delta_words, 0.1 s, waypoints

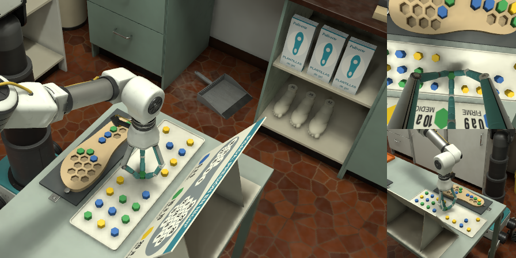R -42 1117 846, 0 100 0, 82 0 57, 15, tips 0 -14 199, 12 7 199, -12 7 199. Camera 1143, 7 74 67, 100 -9 0

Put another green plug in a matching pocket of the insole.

R left 10 up 16 tipaway 0 close 14t500506498i491495497m509495497
